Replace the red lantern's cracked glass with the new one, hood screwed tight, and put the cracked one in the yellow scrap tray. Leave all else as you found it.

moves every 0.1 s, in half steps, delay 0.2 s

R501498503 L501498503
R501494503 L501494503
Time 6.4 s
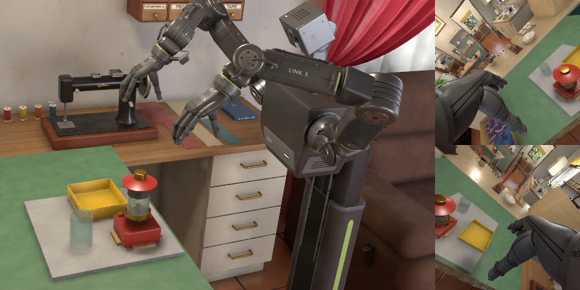C525 R463654640500600500407500463081t513490603i518589604m503590605r489590602l476588586e504609723 L502639551500600500593500537081t513510603i518411604m503410605r489410602l476412586e598607552

R501484503e499486497 L501484503e498486499
R502470501e499470497 L503470503e498470499
R504454501e499454497 L504454501e498454499
R504440501e499448497 L504440501e497446501
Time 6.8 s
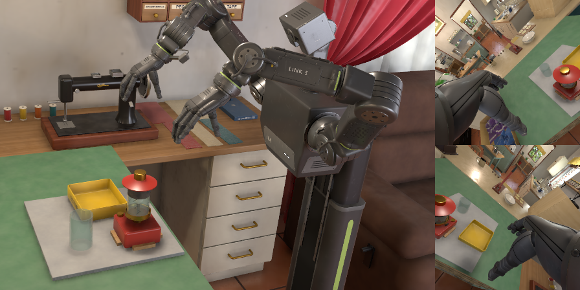C525 R463652640500600500407500463081t513490603i518589604m503590605r489590602l476588586e504607723 L502637551500600500593500537081t513510603i518411604m503410605r489410602l476412586e598605552

R503434503e501446498 L502434501e495444503
R501440503e499448497 L501438503e495446503
R501446503e499450497 L501446503e496448501
R501450503e498450499 L501450503e498450499
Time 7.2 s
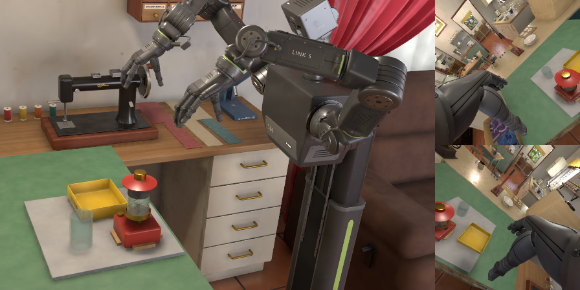C525 R463641640500600500407500462081t513490603i518589604m503590605r489590602l476588586e504598723 L502626551500600500593500537081t513510603i518411604m503410605r489410602l476412586e598596552

R501446503e498450499 L501446503e497448501
R501448503e498450499 L501446503e497448501
R501446503e499450497 L503446503e497448501
R501450503e499450497 L503450503e498450499
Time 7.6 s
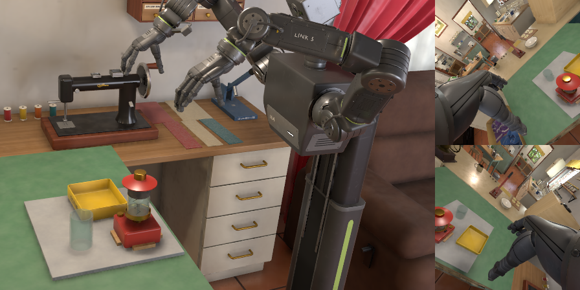C525 R463632640500600500407500462081t513490603i518589604m503590605r489590602l476588586e504589723 L502617551500600500593500537081t513510603i518411604m503410605r489410602l476412586e598587552

R501450503e499450497 L502450501e498450499
R504452501e498450499 L502452501e496450499
R504458501e496452499 L502458501e497452497
R501472503e496464499 L503472503e499464496
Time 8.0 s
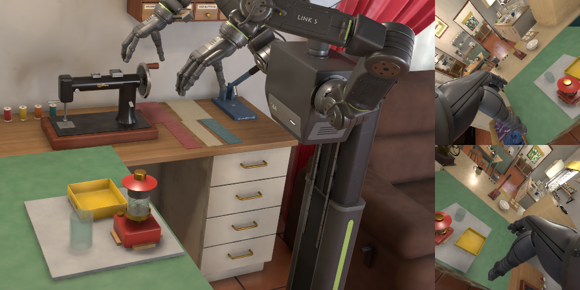C525 R463624640500600500407500463081t513490603i518589604m503590605r489590602l476588586e504580723 L502609551500600500593500537081t513510603i518411604m503410605r489410602l476412586e598578552

R501486503
hold
hold
hold
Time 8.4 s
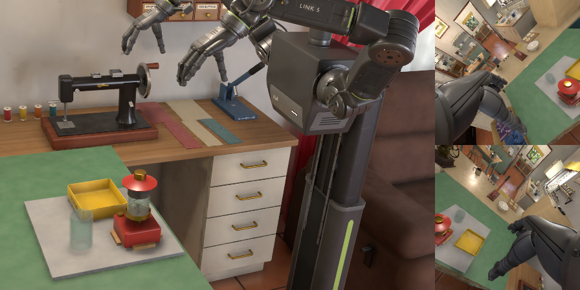C525 R463621640500600500407500463081t513490603i518589604m503590605r489590602l476588586e504575723 L502606551500600500593500537081t513510603i518411604m503410605r489410602l476412586e598574552

B506500501
B518499503
B531499505
B541499506
B546499506
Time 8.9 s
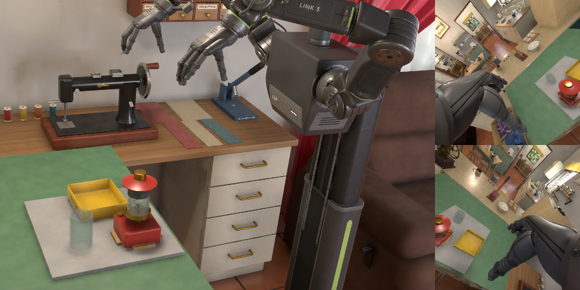C525 R461620638500600500407500462081t513490603i518589604m503590605r489590602l476588586e497575720 L500605550500600500593500538081t513510603i518411604m503410605r489410602l476412586e592574550

B546499506
B540499506
B530499505
B516499503
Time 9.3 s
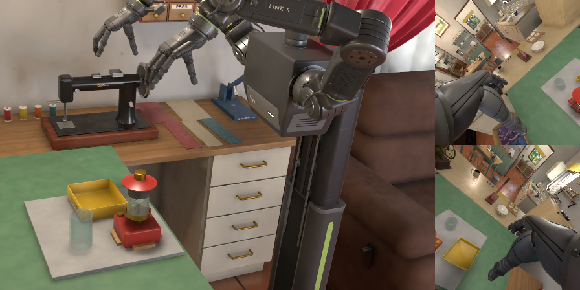C525 R441621628501600500408501460081t513490603i518589604m503590605r489590602l476588586e480575712 L481606540501600500592499540081t513510603i518411604m503410605r489410602l476412586e578574543

L514492507
hold
hold
hold
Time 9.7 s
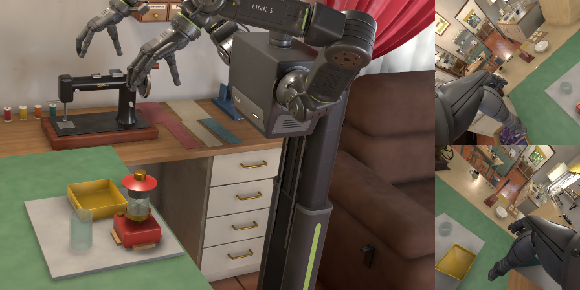C525 R437620626500600500408500460081t513490603i518589604m503590605r489590602l476588586e476575710 L479605538500600500592500540081t513510603i518411604m503410605r489410602l476412586e575574542

hold
hold
hold
hold
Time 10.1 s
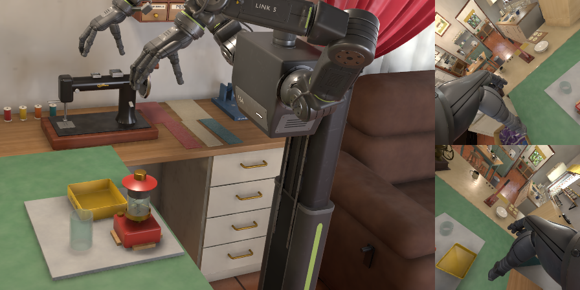C525 R437621625500600500408501460081t513490603i518589604m503590605r489590602l476588586e475575710 L478606538501600500592499540081t513510603i518411604m503410605r489410602l476412586e574574542

hold
hold
hold
hold
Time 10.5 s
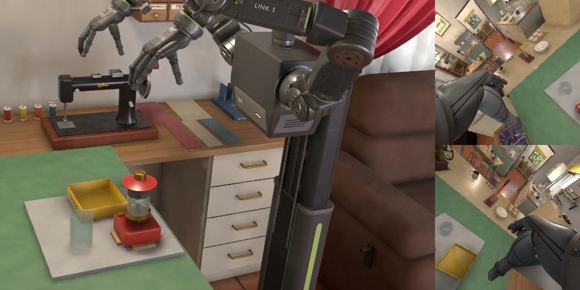C525 R437620626500600500408500460081t513490603i518589604m503590605r489590602l476588586e476575710 L479605538500600500592500540081t513510603i518411604m503410605r489410602l476412586e575574542

hold
Li501500500r500509501l500502501
Lm501500500r500536496l502520506
Li502500500m502500500r502554473l505545497
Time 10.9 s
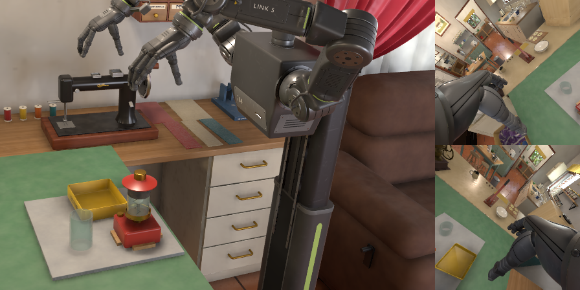C525 R437621625500600500408500460081t513490603i518589604m503590605r489590602l476588586e476575710 L478606538500600500592500540081t513510603i518411604m503410605r489410602l476412586e575574542

Lr502545457l506552474
Lr502522461l504534460
Lr501504479l502512467
Ll500501487
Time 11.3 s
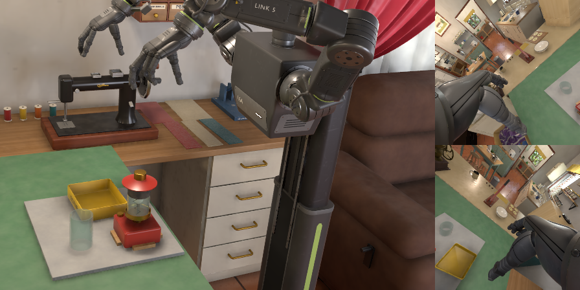C525 R437620626500600500408500460081t513490603i518589604m503590605r489590602l476588586e476575710 L479605538500600500592500540081t513510603i520411604m505410605r491466570l481464575e574574542

Ll501500498
Lr500500498l500500498
Ri501500500r500491501l500498501 Lr500499497
Rm501500500r500464495l502480506 Ll500499498
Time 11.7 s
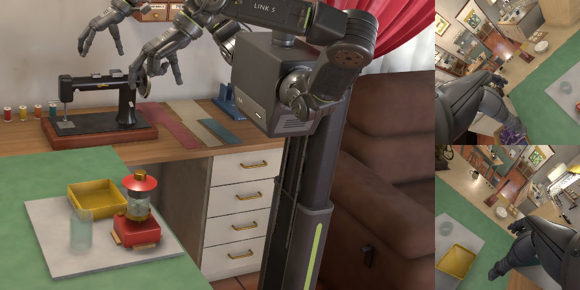C525 R437620626500600500408500460081t513490603i518589604m503590605r489590602l476588586e476575710 L478605538500600500592500540081t513511603i520411604m505410605r492467558l482468552e575574542

Ri502500500m502500500r502446473l505455497
Rr502455456l506448474
Rl504466460
Rr501496480l502488467
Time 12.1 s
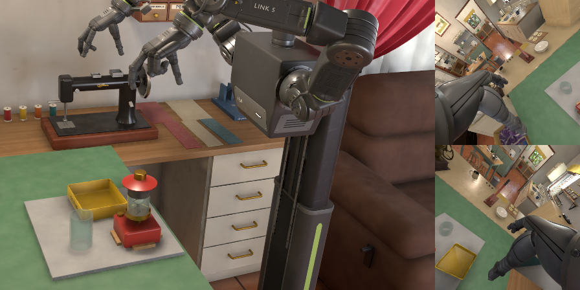C525 R437620626500600500408500460081t513490603i519589604m505590605r491537579l480544584e476575710 L478605538500600500592500540081t513511603i520411604m505410605r492466556l482467550e574574542

Rl500499487
Rr500501496l500500496
Rr500501496l500501498 L504498499
Rl500501498 L511496493502498501500
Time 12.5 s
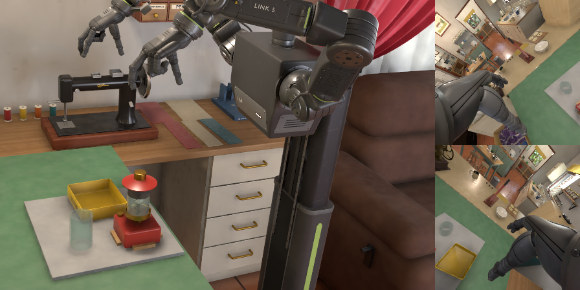C525 R437620626500600500408500460081t513489603i520589604m505590605r492533558l482532552e476575710 L478605538500600500592500540081t513511603i520411604m505410605r492466556l482467550e575574542

Rr500500499 L522492478503492503500
L539490461506488506500e533512490
L556488443510482508500e549520487
L570490431516480510500e563530484
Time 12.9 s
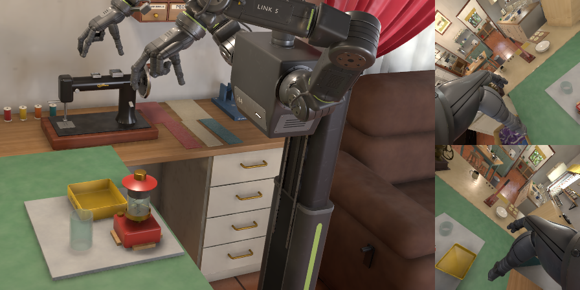C525 R437620626500600500408500460081t513489603i520589604m505590605r492534556l482533550e476575710 L481605535499600502590500543081t513511603i520411604m505410605r492466556l482467550e578575541

L582496421521476512500e570544480
L592506417527476514500e576558475
L596520419533476516500e579574472
L592538428539480516500e574592469
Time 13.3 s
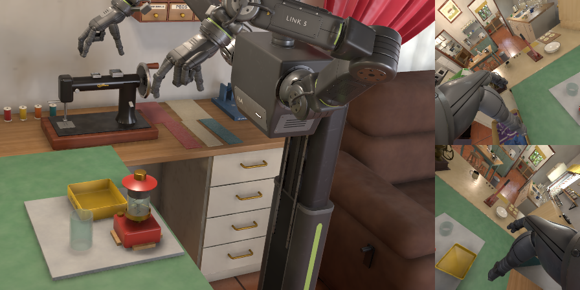C525 R437620626500600500408500460081t513489603i520589604m505590605r492534556l482533550e476575710 L494604522491599513584501555081t513511603i520411604m505410605r492466556l482467550e590582537

L582558441543484515500e564606467
L560574461548492514500e543622462
L532584488550502513500e516632459
L499588516552514514500e487636457
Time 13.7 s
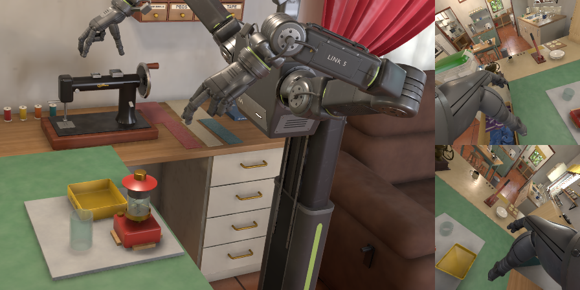C525 R437620625500600500408500460081t513489603i520589604m505590605r492534556l482533550e475575710 L508612511478591536578494563081t513511603i520411604m505410605r492466556l482467550e602601531

L464586549551528511500e457630460
Re500500500 L433574583545542509500e425620461
L409566617533560509500e390606462
L393560645512588515500e364586470
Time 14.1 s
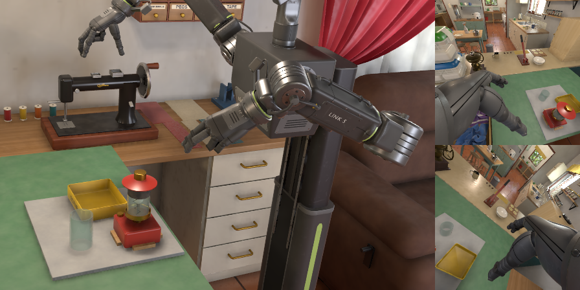C525 R437620625500600500408500460081t513489603i520589604m505590605r492534556l482533550e475575710 L504627517478573564586483548081t513511603i520411604m505410605r492466556l482467550e598623524

L393568662491614526500e346558481
L403570663476628540500e350530493
L419568660470630551500e357506504
L433562652470628557500e360486513
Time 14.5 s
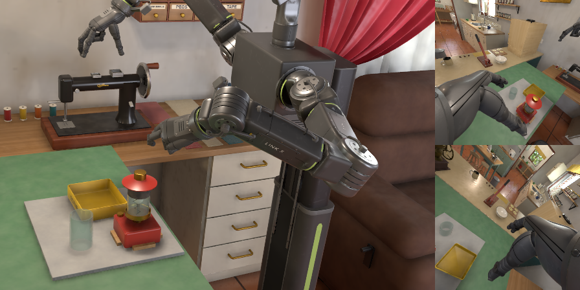C525 R437620625500600500408500460081t513489603i520589604m505590605r492534556l482533550e476575710 L487638543511572568599494490081t513511603i520411604m505410605r492466556l482467550e573635520

L446554644472624558500e366468521
L457550631474618557500e374454528
Re499502497 L464546617475610555500e386446535
L472542598479600550500e399436541
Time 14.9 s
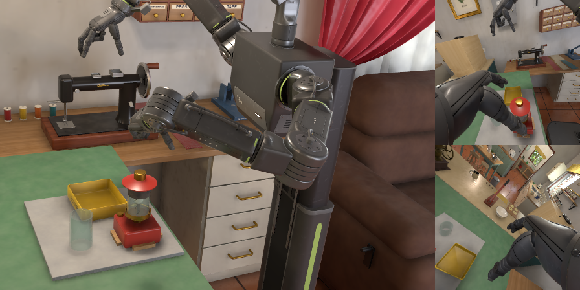C525 R437620625500600500408500460081t513489603i520589604m505590605r492534556l482533550e476575710 L477649567526589538563515423081t513511603i520411604m505410605r492466556l482467550e550631523

L479536579481592544500e413434544
L485532561483582538500e426436544
L489528545484574533500e438440544
L491524531485564526500e449440544
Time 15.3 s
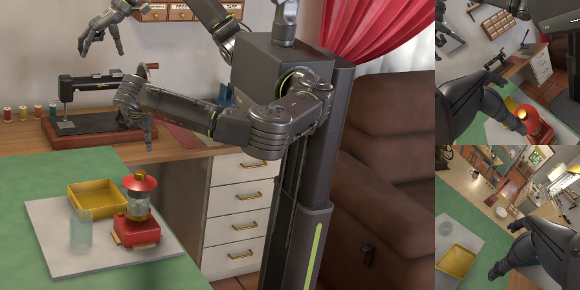C525 R437620626500600500408500460081t513489603i520589604m505590605r492534556l482533550e476575710 L472657581515598514506513401081t513511603i520411604m505410605r492466556l482467550e534620530

L493518521486554523500e458446541
L495514513490542518500e469454534
L497508508493532514500e478466526
L499506504495522509500e485476520
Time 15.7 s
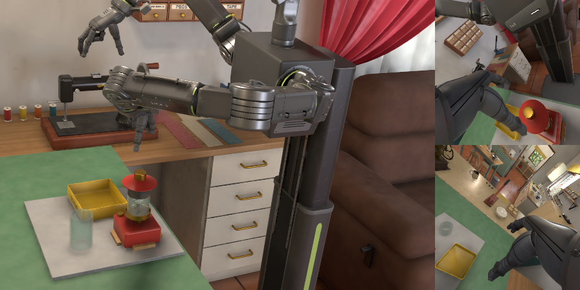C525 R437620626500600500408500460081t513489603i520589604m505590605r492534556l482533550e476575710 L470661585504600503470504405081t513511603i520411604m505410605r492466556l482467550e527610537

L499502502496514505500
L502500501
hold
hold
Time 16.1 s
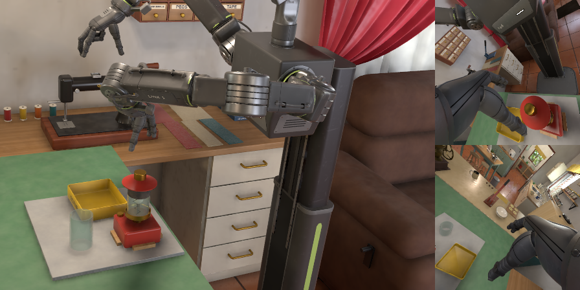C525 R437620626500600500408500460081t513489603i520589604m505590605r492534556l482533550e476575710 L469661586500600500460500408081t513511603i520411604m505410605r492466556l482467550e525607539

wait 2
L504498501
L506498502
hold
L504498501
hold
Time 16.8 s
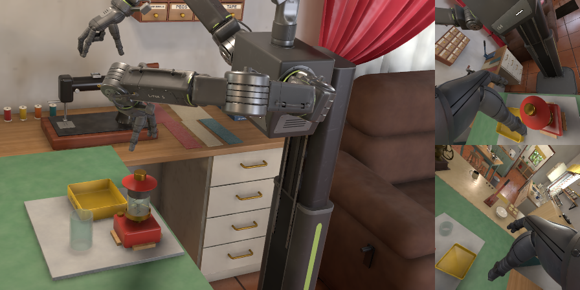C525 R437620626500600500408500460081t513489603i520589604m505590605r492534556l482533550e476575710 L469661586500600500460500408081t513511603i520411604m505410605r492466556l482467550e525607539

hold
R504516512500496500500 L502518501500506500500t500496501i500507501m500504500
R505536523500490500500 L502538501500514500500t500490501i500513501m500510500e482512511
R504562537500482500500 L502558501500524500500t500489501i500514501m500512500e472512520
R502578549500474500500 L499566502500530500500t500487500i500512500m500512500e467506529
R503594558500466500500 L499570502499534502500t500488500i500511500m500512500e461510533
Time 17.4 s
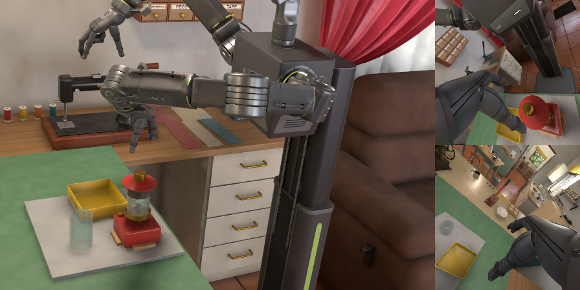C525 R437624628500600500410500457081t513489603i520589604m505590605r492534556l482533550e475578714 L470665585500600500456500410073t513504605i520421606m505417605r492466556l482467550e523608540

R506600563500462500500 L502568501499534502500t500488500i500510500m500512500e463508534
R508604564500460500500e482594583 L504560501499530502500t500494500i500505500m500507500e466512531
R508604562500460500500 L504548499500522500500t500495500i500503500m500505500e473514524
R508598558500462500500 L502536501500516500500t500501500m500501500e479516518
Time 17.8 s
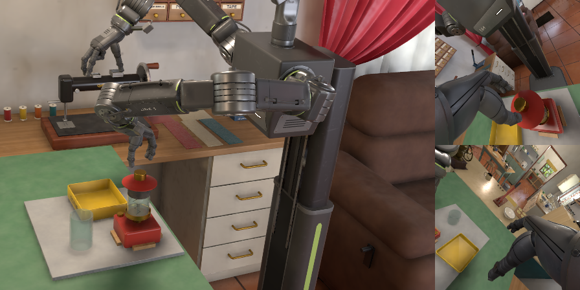C525 R437640637500600500420500440081t513489603i520589604m505590605r492534556l482533550e472590727 L469677586500600500439500421045t513490605i520434606m505432605r492466556l482467550e517610546

R505590553500468500500e502590562 L502526501500510500500t500490499i500506499m500505499r500500499l500500499
R506576544500474500500 Lt500499500i500501500m500502500r500501500l500501500
R505560535500482500500 Lt500492499i500504499m500504499r500500499l500500499
R505536523500490500500 Lt500502500i500498500m500499500r500500501l500500501
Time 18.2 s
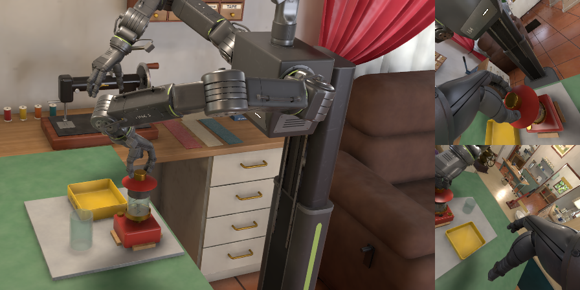C525 R438657647500600500435500424081t513489603i520589604m505590605r492534556l482533550e472606739 L469684586500600501431501427036t513485604i520438605m505436605r492466555l482467550e515612548

Li500498500m500499500
hold
L503500497
hold
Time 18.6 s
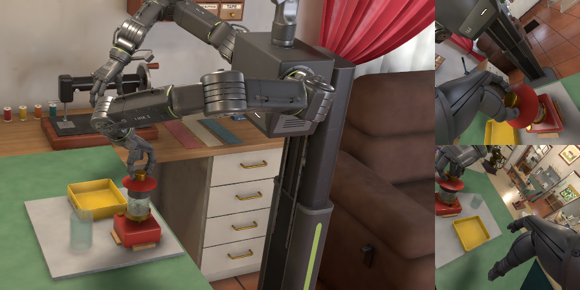C525 R438664651500600500440499420081t513489603i520589604m505590605r492534556l482533550e473610742 L469684586500600500431500427036t513485604i520437605m505436605r492466556l482467550e515612548

hold
hold
R504496499
hold
hold
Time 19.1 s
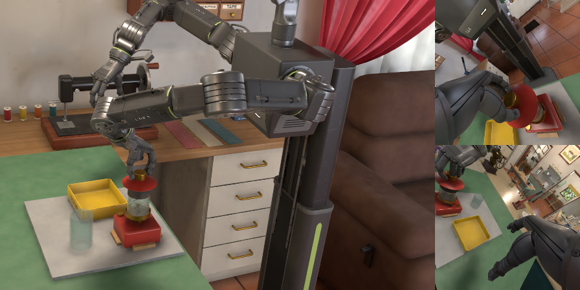C525 R438664651500600500440500420081t513489603i520589604m505590605r492534556l482533550e473609742 L469684586500600500431500427037t513485604i520436605m505436605r492466556l482467551e515612548

hold
L503498497500498500500t500497500i500502500m500502500
L503498497500496500500t500495500i500505500m500504500
L503498497500492500500m500504500
L504498499499490502500t500496500i500505500m500504500
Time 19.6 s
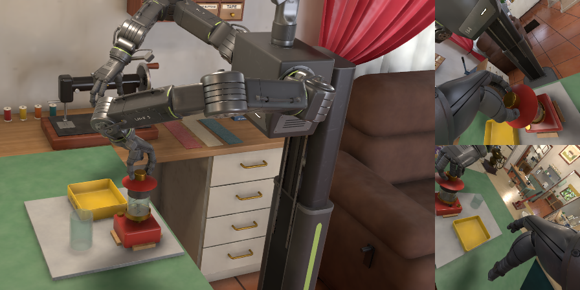C525 R438663651500600500440500420081t513489603i520589604m505590605r492534556l482533550e473609742 L469684585500600500432500427033t513483604i520438605m505437605r492466556l482467551e515612547

L504498499499480502500t500496500i500499500m500504500
L503498499500466500500t500501500i500501500m500502500
L503500499500438500500t501484496i499508498m500507498r500500498l500500499e539522454
L503500499500410500500t504467487i498518495m499515494l501500498e563536433
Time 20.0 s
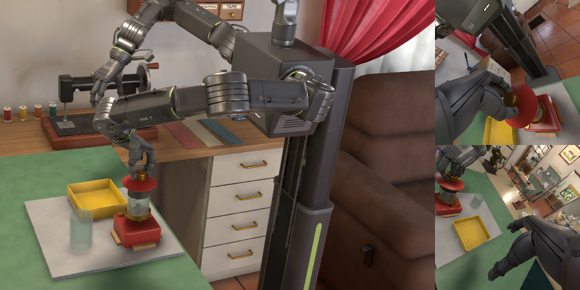C525 R438663651500600500440500420081t513489603i520589604m505590605r492534556l482533550e473609742 L469684585500600500441500420028t512481604i520440605m505441605r492466556l482467551e517612545

L503498497500388500500t505460480i498521492m499519491r500500497e582540422
R505498498 L503498497502376501500t506460478i497522492m499519491l501500498
L503498497501372503500t507461480m500520491r500500498l501500498e578476453
L503498499501374503500t507466484i496520493m500518492r500500498e568456468
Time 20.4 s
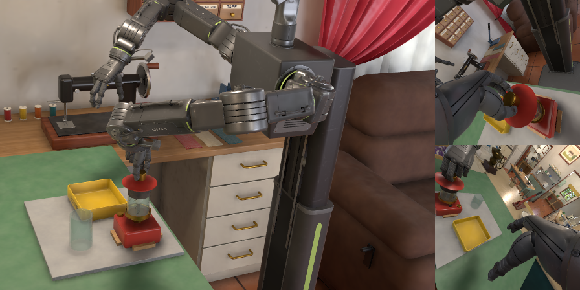C525 R438663651500600500440500420081t513489603i520589604m505590605r492534556l482533550e473609742 L469684585501600499496499400023t511477604i521442605m504442605r492466553l483467548e529616534

L503498499501386503500t506471488i497517495m501515494r500500498l500500498e547446487
L502498501502402501500t505477492i498514496m500512496r500500498l500500498
L502498501501414503500t503483495i498511497m501508497r500500498l500500498
L502498501502428501500t502488497i498509498m500506498r500500498l500500498e477388562
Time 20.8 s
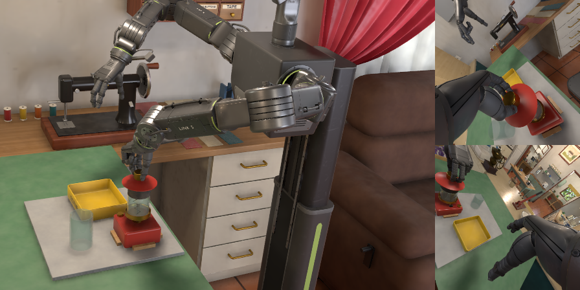C525 R439663651500600500440500420081t513489603i520589604m505590605r492534556l482533550e473609742 L469684585500600499562499421024t512478604i520441605m505442605r492466551l483467546e538607531

L506498502502440501500t501490498i498507499m500504499r500500498e488440536
L504500501503448499500t501489497i499508498r500499498
L504498499500448500500t502486496i499509498m500506498l500499499e517556463
L503498497500446500500t504482495i499509497m500508497
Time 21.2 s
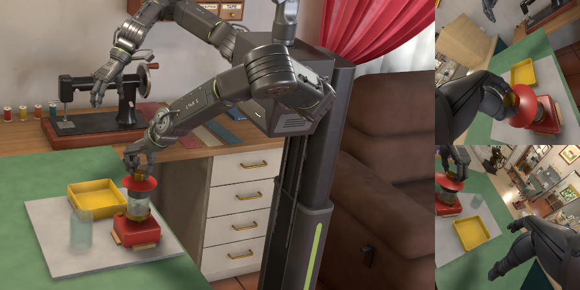C525 R438664652500600500440500420081t513489603i520589604m505590605r492534556l482533550e473609742 L469684586501600500587499451025t511480604i520442605m505442605r492466549l482467544e536595537

L503498497499428502500t505479494i498511497m500509497r499499499
L503498499499404502500t505475492i498515496m500512496l500499499e473544499
L503498499499382502500t505474490m500513495
L502498501499372502500t504475491m500512495r500499499e424514543
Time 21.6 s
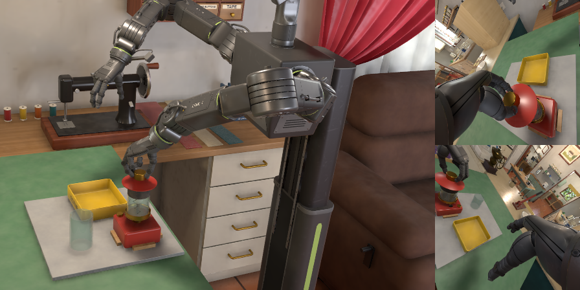C525 R439663651500600500440500420081t513489603i520589604m505590605r492534556l482533550e473609742 L470684585501600500599499489024t512478604i521441605m505442605r492465548l482466543e537605532

L502498501500370500500t504477492i497514496m500511496e409482574
L502498501500370500500t503480494i497513497m500509497e403442610
L504498501498370499500t503482495i497511497m500507498e408418638
L502498501496370499500t503485496i498509498m500506498e420422646
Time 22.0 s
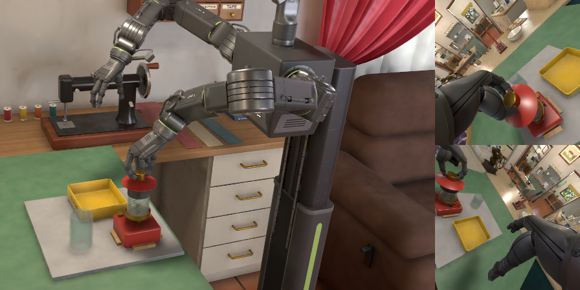C525 R439663651500600500440500420081t513489603i520589604m505590605r492534556l482533550e473609742 L470684585500600501579499561024t512479604i521442605m505443605r492464547l482465543e523603543

L503498499496368499500t503488497i498508498m500504499e435444638
L503498499498368499500t503490498i498507499e449466622
L504498499498368499500i499507498e458482608
L504498499500372500500t503486496i499508498e466502581
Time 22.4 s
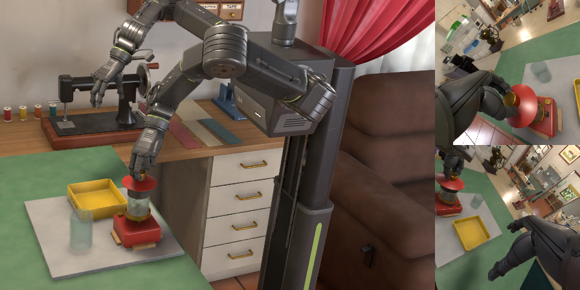C525 R439663652500600500440500420081t513489603i520589604m505590605r492534556l482533550e473609742 L469684585500600500514500599025t512480604i520442606m505443605r492464547l482465543e512591566

L502498501501402498500t503485496
L502498501501442498500t503484496
Lt504481495i498509498m501506498
Lt504479494i498511497m500508497
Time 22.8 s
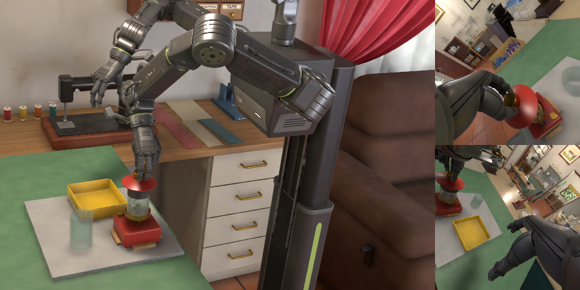C525 R438663651500600500440500420081t513489603i520589604m505590605r492534556l482533550e473609742 L469684585500600500454500589025t512480604i520442605m505443605r492464547l482465543e507592576

hold
Lt504481494i498510497m500507497
L504498499502502501500t502492498i499504499m500503499
L504498499502504501500t500501500i500499500m501500500
L504498499500504500500t500501500m500499500
